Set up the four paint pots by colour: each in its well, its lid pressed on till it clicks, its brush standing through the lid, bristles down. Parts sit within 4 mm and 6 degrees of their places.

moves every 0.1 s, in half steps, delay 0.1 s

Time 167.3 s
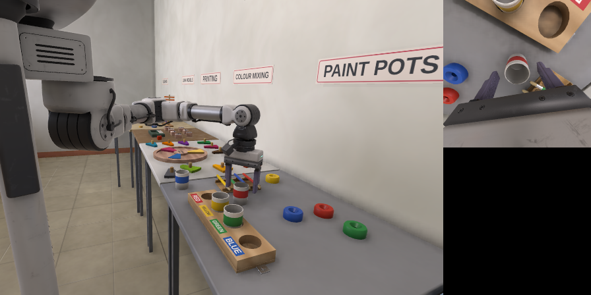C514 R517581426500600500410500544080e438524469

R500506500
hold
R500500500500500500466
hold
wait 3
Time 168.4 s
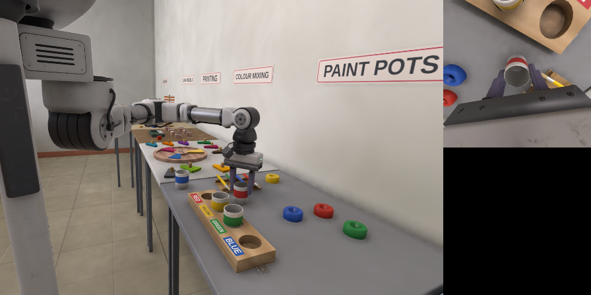C514 R517581426500600500410500544047e438525469

hold
R500488500500500500497
R498472500500500500496
R488454498500500500508
R472444495
R444450493
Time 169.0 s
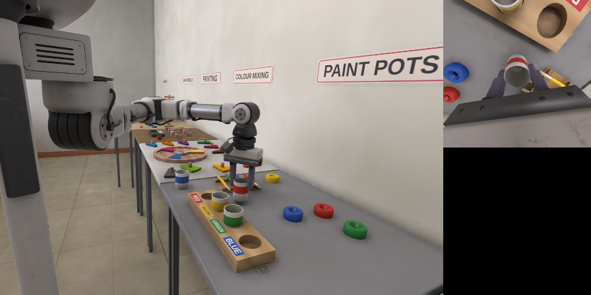C514 R516577426500600500410500544047e437522469

R417464488
R411480487
R421490489
R445502491e453510500
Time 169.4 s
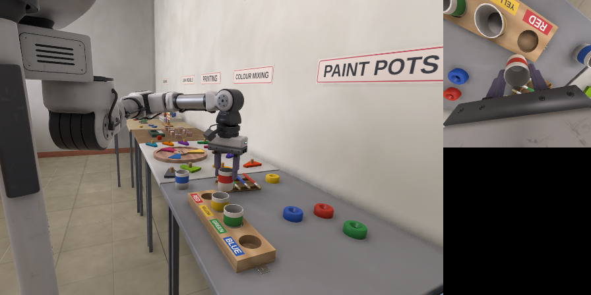C514 R500568424500600501410500544046e422518470

R466508494
R486508498
hold
hold
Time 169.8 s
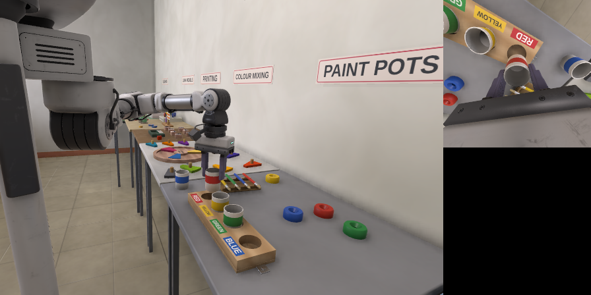C514 R494569423500600500410500544046e418520470

R500500500
hold
R497504495
R492510487
R489518482
R490522484
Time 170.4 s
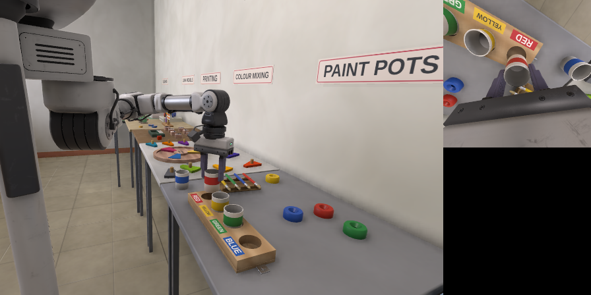C514 R493571421500600500410500544046e418520470

R493524491
R497526495
R498528500
R500528500
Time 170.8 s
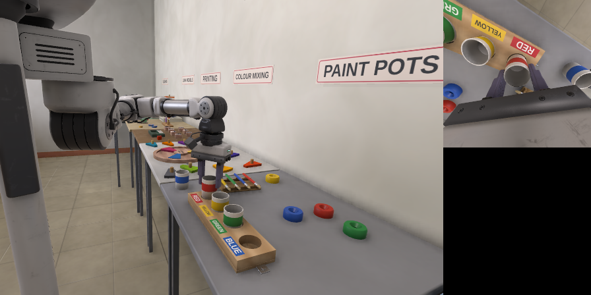C514 R492576419500600500410500544046e418523470

R500522500
R500512500
hold
hold
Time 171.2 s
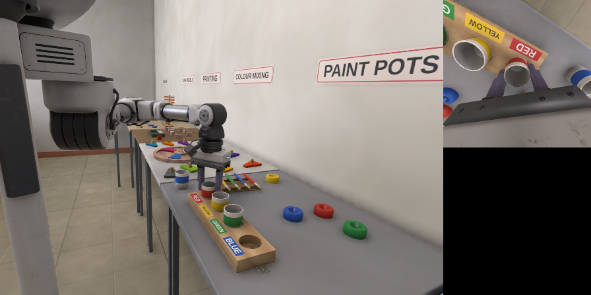C514 R492579419500600500410500544046e417524470

hold
R500500500500500500529
hold
hold
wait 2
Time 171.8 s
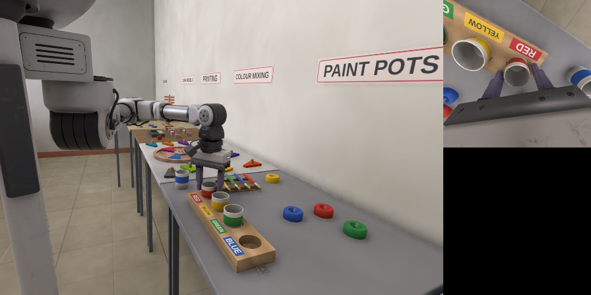C514 R492579420500600500410500544072e417524470

hold
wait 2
R500488500
R500474500
R497456504
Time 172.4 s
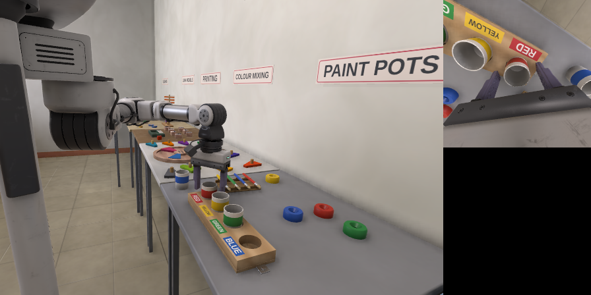C514 R492579419500600500410500544075e417524470

R490446513500498500504
R470452536
R452466559
R437484577
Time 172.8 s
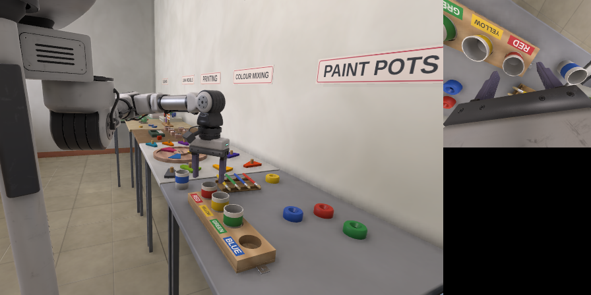C514 R488569424500600500410500543079e408520469

R434494580
R434502580e394502466
R436502579e401486461
R444504570e417490464
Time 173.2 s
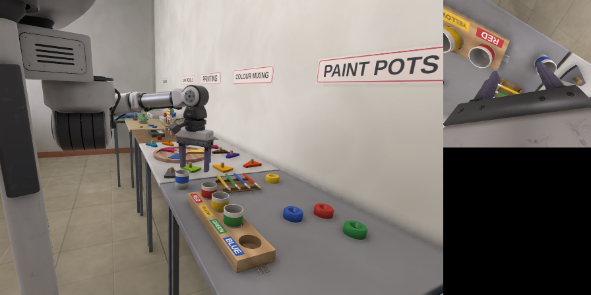C514 R475568440500600500410500543079e386520462

R454508555500500500500e438500470
R470512538e463508480
R482512523
R492508511
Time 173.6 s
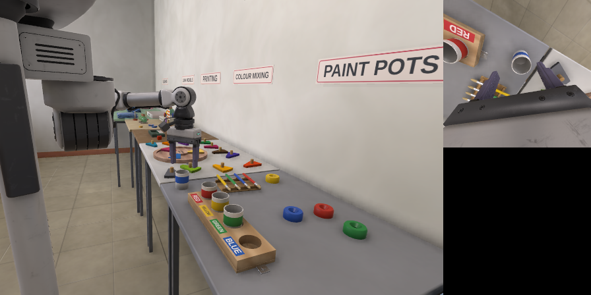C514 R467569450500600500410500543079e377521458

hold
hold
hold
R500512500
R500526500
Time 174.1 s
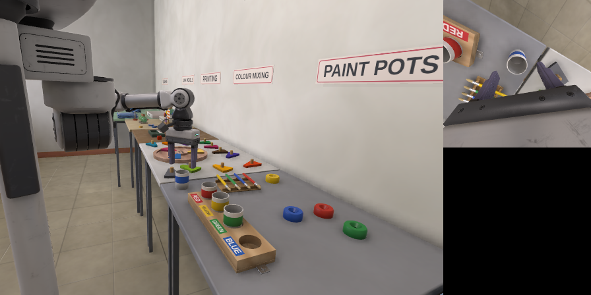C514 R466570451500600500410500543079e377522457

R498542500
R498548500
R500544500
R502532500
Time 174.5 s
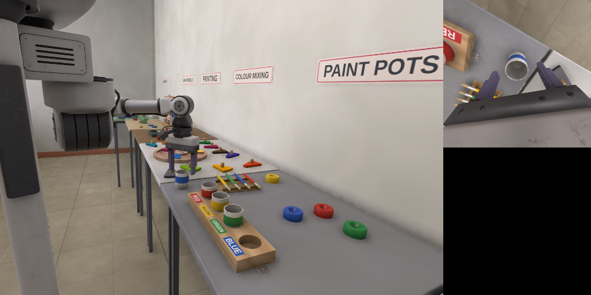C514 R466578451500600500410500543079e376526457

R500518500
hold
hold
R500500500500500500466
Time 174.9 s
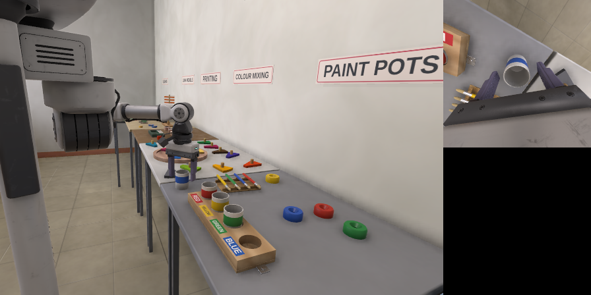C514 R466582451500600500410500543079e376527457

hold
hold
hold
hold
hold
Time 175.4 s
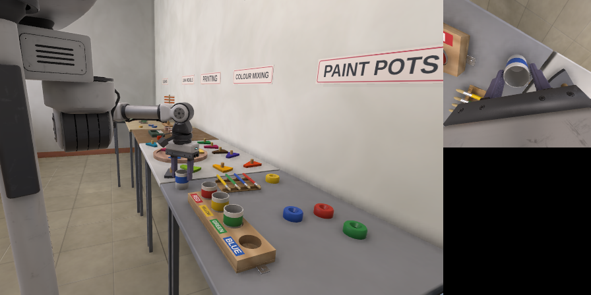C514 R466582451500600500410500543047e376527457

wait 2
R500484500500500500497
R500466500500500500496
R502440500500500500508
R505422495
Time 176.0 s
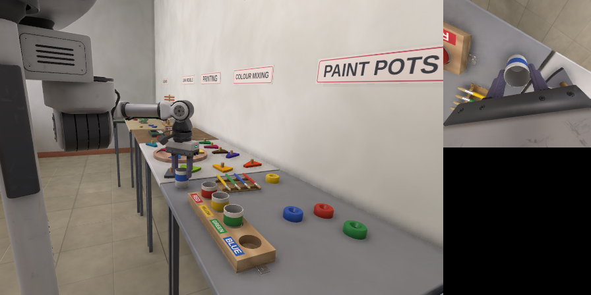C514 R466577451500600500410500543046e376524457

R519416471
R536424441
R552448417
R560472405
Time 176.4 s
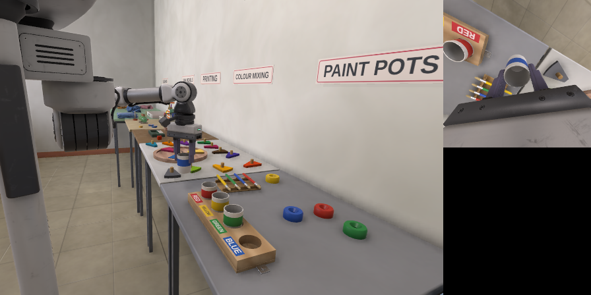C514 R471561443500600500410500543046e385514461

R564488397
R564494395
R566496397
R566496397
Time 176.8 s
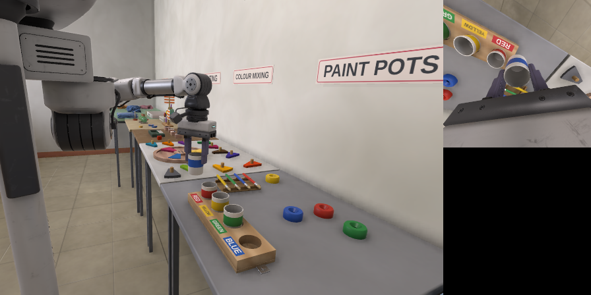C514 R483559423500600500410500543046e408506467

R566494397
R564494395
R566496395
R566496397
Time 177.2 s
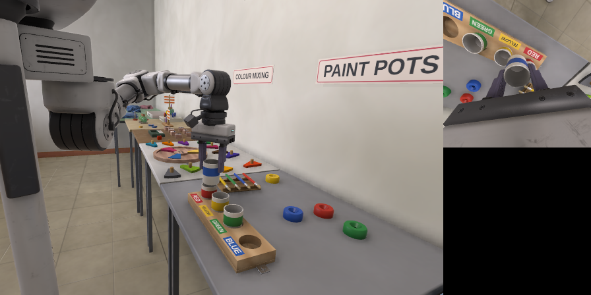C514 R496558402500600500410500543046e436499465

R566494397
R564496397
R566504397e629506444
R560518405e623532445
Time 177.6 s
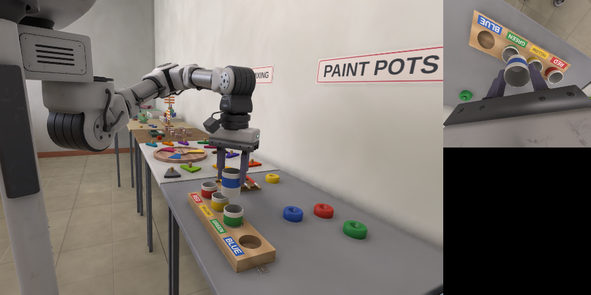C514 R510557382500600500410500543046e462495455

R549542425e597540453
R533558449e564534466
R516556474
R506542491
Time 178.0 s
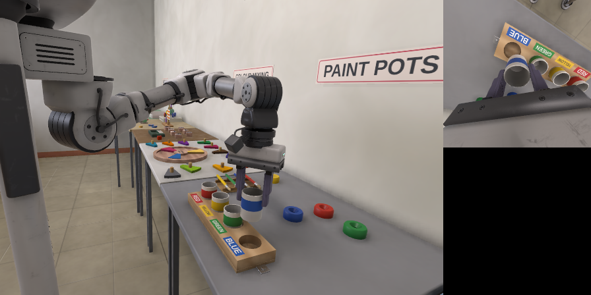C514 R518566368500600500410500543046e478502447

R500524500
R500508500
hold
hold
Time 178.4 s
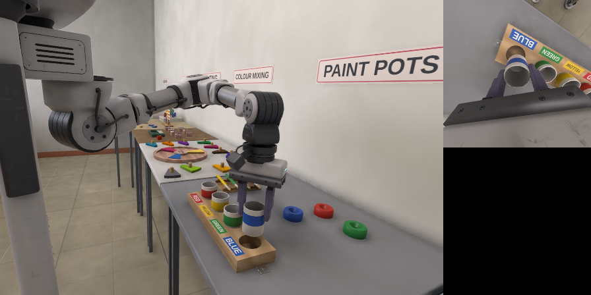C514 R519570367500600500410500543046e478504447

R495508491
R492516485
R491522482
R494522487
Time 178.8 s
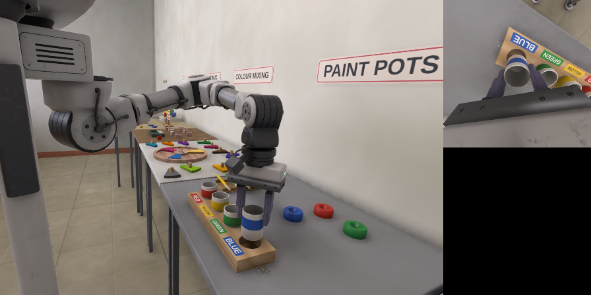C514 R518572365500600500410500543046e480504446

R497524493
R498526498
R500528500
R500528500
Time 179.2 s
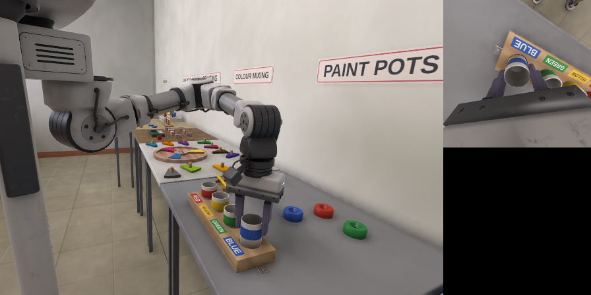C514 R517577364500600500410500543046e481507446

R500518500
hold
hold
hold
R500500500500500500529
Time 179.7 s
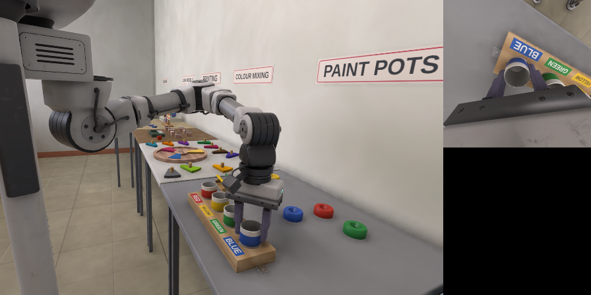C514 R517580364500600500410500543046e481508446

hold
hold
hold
hold
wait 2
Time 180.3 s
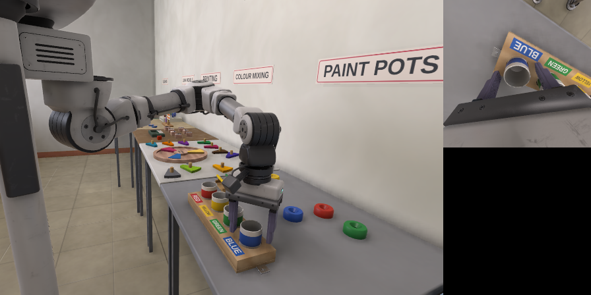C514 R517580364500600500410500543075e481508446

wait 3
R500488500
R502474500
R506452503
R517440505500500500508
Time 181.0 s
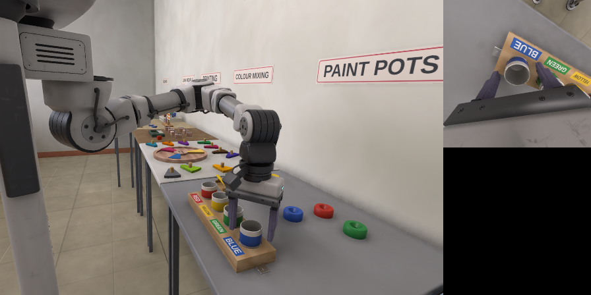C514 R517576364500600500410500543075e481506446

R548448516
R579470527
R600494533
R604508533
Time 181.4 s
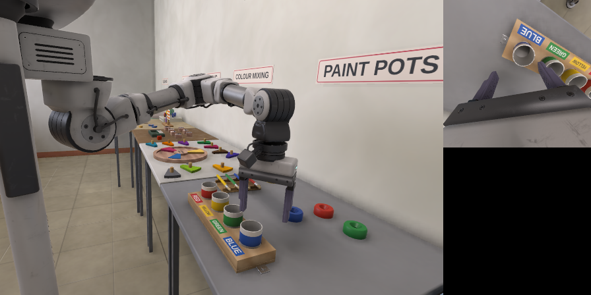C514 R528568368500600500410500543083e482504444

R606514536
R605514538
R608514536
R606516536
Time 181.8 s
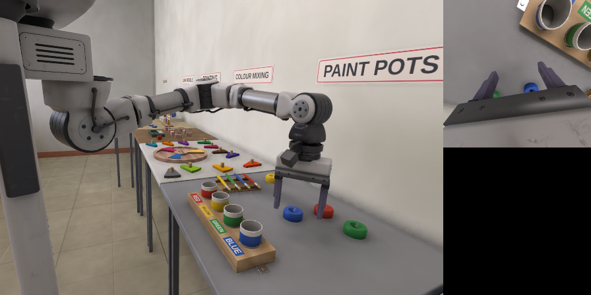C514 R549570375499600500410500543083e488508439

R606514536
R606514536
R606516534
R604518533
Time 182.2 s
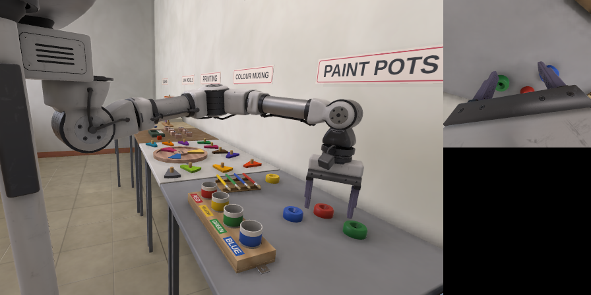C514 R570573382499600500410500543083e496512430

R590524531
R573528524
R546530516500498498500
R525526508
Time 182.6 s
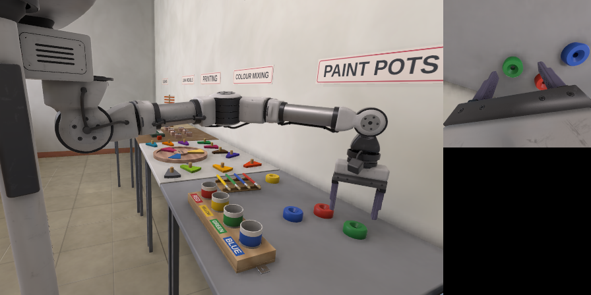C514 R587577388499600499410499543083e503517419

R510516504
hold
hold
hold
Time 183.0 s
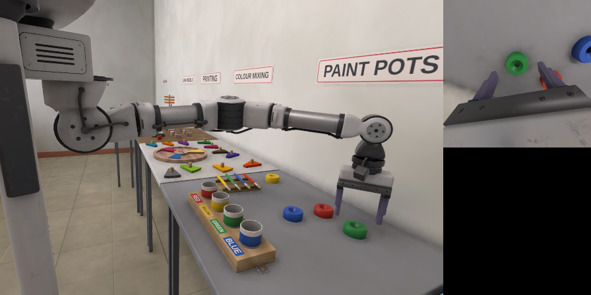C514 R589580388500600500410500543083e504519418

hold
R500510500
R500520500
R500534500
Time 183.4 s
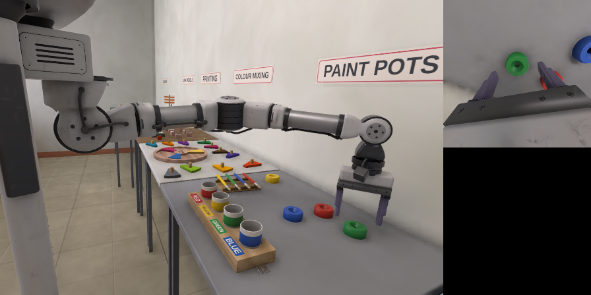C514 R589582388500600500410500543083e504520418

R500538498
R500536498
R500526500
R500514502
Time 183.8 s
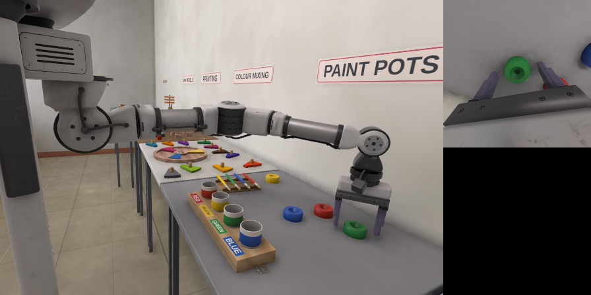C514 R589589388500600500410500543083e504523418

hold
R500500500
R500500500500500500466
hold
R500500500
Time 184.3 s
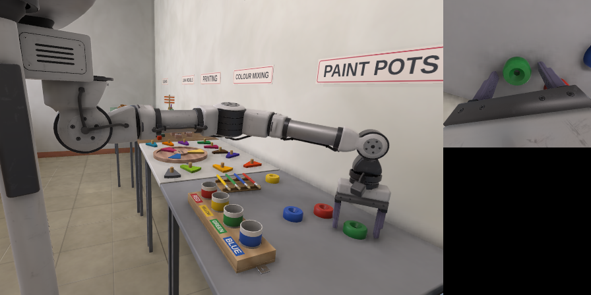C514 R589589388500600500410500543078e504523418

hold
hold
hold
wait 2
R500488500500500500504
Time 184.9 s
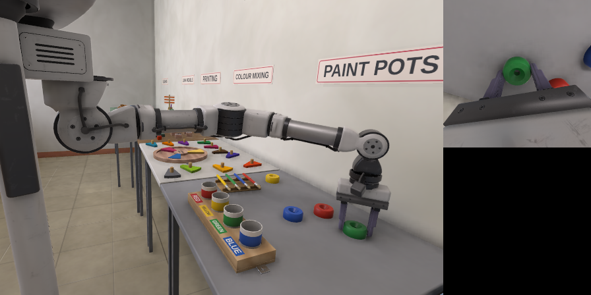C514 R589589388500600500410500543054e504523418

R498472500
R488454498498500502500
R472444497495500503500
R441450498495500503500
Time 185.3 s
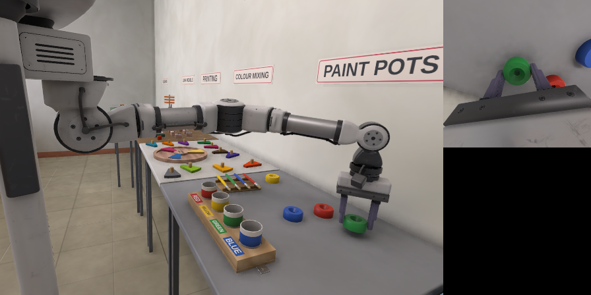C514 R586582388499600498410500543054e503519421

R413462500493500503500
R392476501493500503500
R389480498493500505500
R389482498493500505500
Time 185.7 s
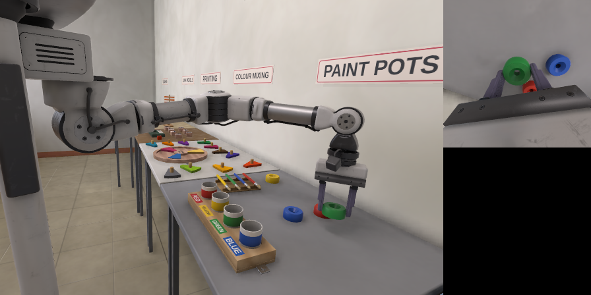C514 R567575388498600495410500543054e491514437

R389482498493500505500
R389482498493500505500
R389480496493500505500
R389480496493500505500
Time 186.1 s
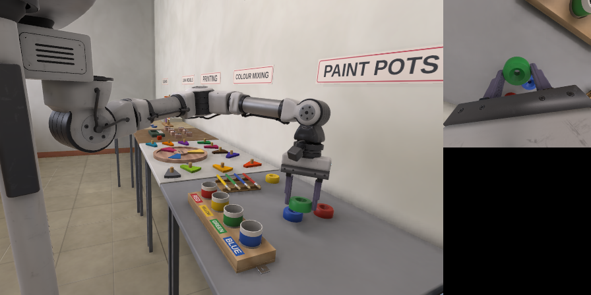C514 R545572387496599490409500542054e478512450

R389482498493502505500
R389482498493502505500
R393484499493500505500
R403488498493500505500
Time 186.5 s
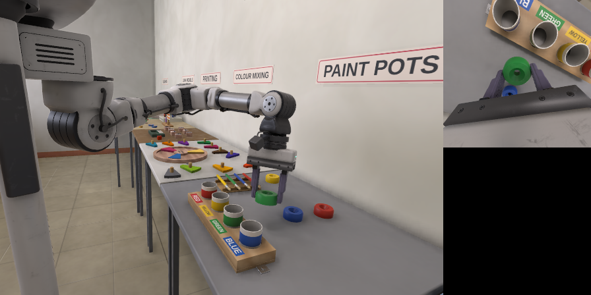C514 R524568387494599486410500543054e464510459

R419492497493500503500
R444500497495500503500
R466506498
R484508499
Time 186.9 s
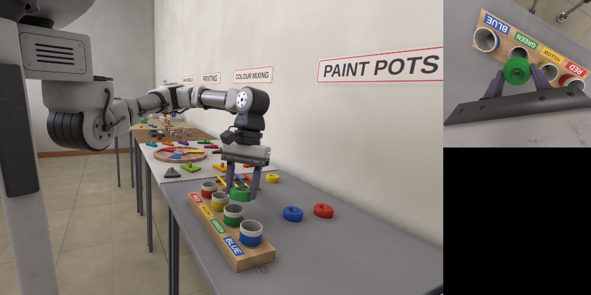C514 R511568386492598483410500543054e455511463

hold
hold
hold
R497508493
R494514487
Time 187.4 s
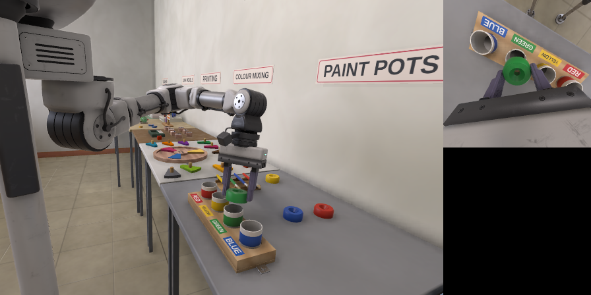C514 R510568386492598483410500543054e455511463

R492518485
R492514487
R494510489
R495504491
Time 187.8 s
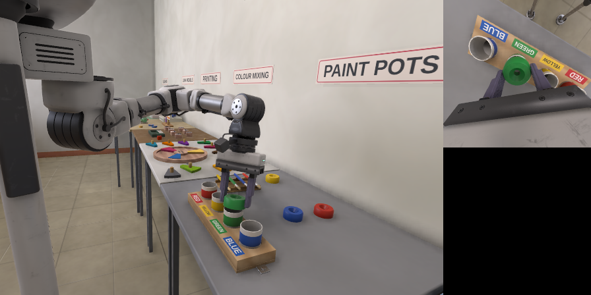C514 R509571383492598483410500543054e456512463

R497502491
R497502493
R497504495502500498500
R498506498505500497500
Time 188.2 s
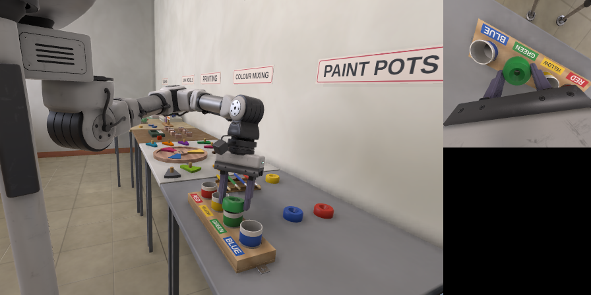C514 R508572382492598484410500543054e457512462

R500506498509500495500
R500506500513500494500
R500504502515500492500
R502504502515500492500
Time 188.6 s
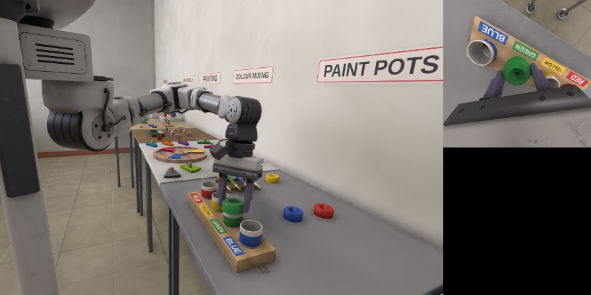C514 R508573382496600492410500543054e459509461

R501504504513500494500
R502502502511500496500
R500500502509500497500
R500500500504500499500
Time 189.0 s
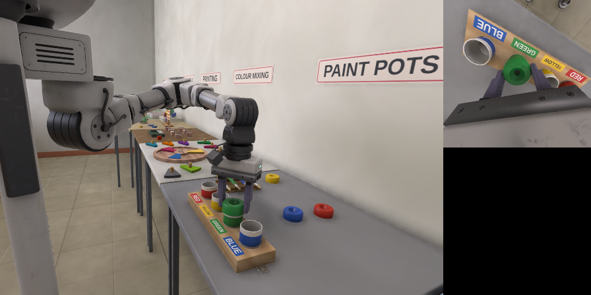C514 R508574382500600500410500543054e461505459

hold
hold
R500506500
R500510500
R500516500
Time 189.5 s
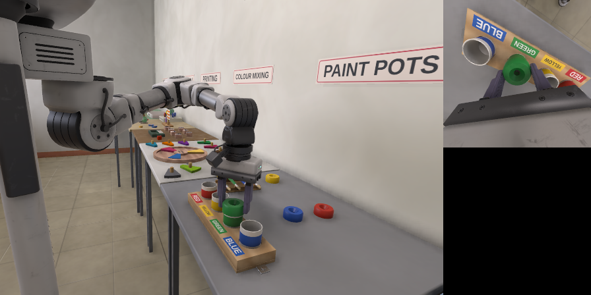C514 R509574382500600500410500543054e462505458

R500522500
R500526502
R500530502
hold
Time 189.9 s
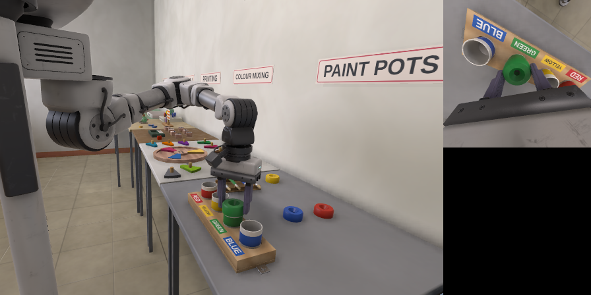C514 R508574382500600500410500543054e462505459

R500532502
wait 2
R500524502
R500516500
R500506500
R500496500
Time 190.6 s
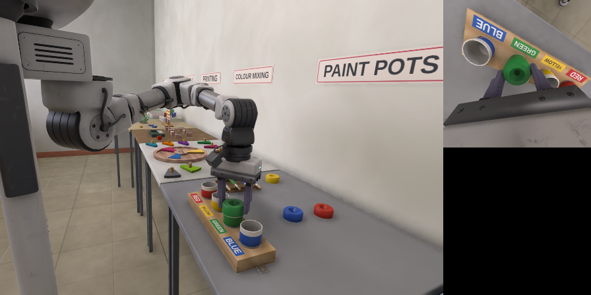C514 R508574382500600500410500543054e462505458

R500488500
R500482500
hold
R500496500
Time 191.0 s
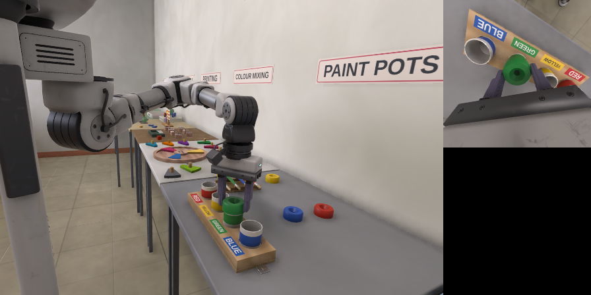C514 R508572382500600500410500543054e461504458

hold
hold
R500504500500500500490
R500510500
R502514500
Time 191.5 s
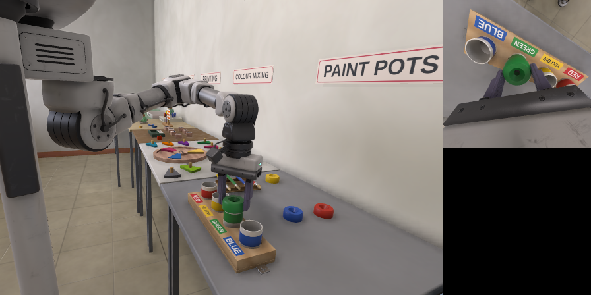C514 R509572382500600500410500543054e461504458

R502512500
R500508500
R500502500500500500528
hold
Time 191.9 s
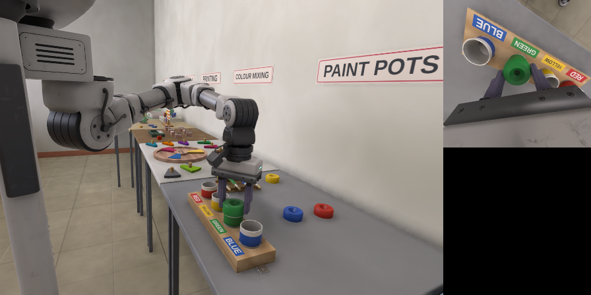C514 R509574382500600500410500543053e462505458

hold
hold
hold
hold
